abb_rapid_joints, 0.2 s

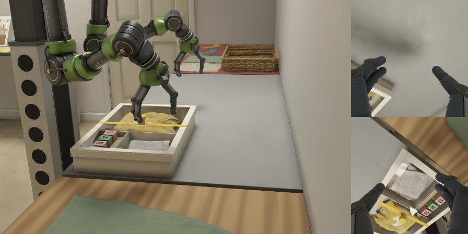R joints 28 -4 120 38 -99 121, 426 -329 188, 0 1 -100, -73 -68 0, 98, tips 0 -58 146, 12 57 147, -12 57 147. L joints 11 -16 128 -15 -75 -158, 401 309 170, 0 -1 -100, 83 56 -1, 89, tips 0 54 145, 12 -53 146, -12 -53 146. Torso joints 729. Base. Camera 751 -1420 560, -22 92 -32, 97 23 -3
T_ROB_R: MoveAbsJ [28.3,-4.2,120.4,38.5,-99.1,121.1], vmax, fine, tool0;
T_ROB_R: g_MoveTo 98.2;
T_ROB_R: Set_thumb [0.0,-58.0,145.8];
T_ROB_R: Set_index [11.5,57.4,146.6];
T_ROB_R: Set_middle [-11.5,57.2,146.8];
T_ROB_L: MoveAbsJ [10.9,-15.7,128.0,-14.9,-75.4,-157.7], vmax, fine, tool0;
T_ROB_L: g_MoveTo 89.5;
T_ROB_L: Set_thumb [0.0,53.8,145.5];
T_ROB_L: Set_index [11.5,-52.8,146.4];
T_ROB_L: Set_middle [-11.5,-52.8,146.2];
Set_torso [728.7];
Set_base [0.0,0.0,0.0];

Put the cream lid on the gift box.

T_ROB_R: MoveAbsJ [36.4,2.4,113.9,39.2,-101.3,118.1], vmax, fine, tool0;
T_ROB_R: g_MoveTo 106.6;
T_ROB_R: Set_thumb [0.0,-62.9,145.8];
T_ROB_R: Set_index [11.5,61.9,146.6];
T_ROB_R: Set_middle [-11.5,61.8,146.8];
T_ROB_L: MoveAbsJ [13.3,-13.0,127.4,-16.2,-77.7,-157.0], vmax, fine, tool0;
T_ROB_L: g_MoveTo 98.1;
T_ROB_L: Set_thumb [0.0,59.5,145.5];
T_ROB_L: Set_index [11.5,-57.5,146.4];
T_ROB_L: Set_middle [-11.5,-57.6,146.3];
Set_base [-0.1,0.0,0.0];
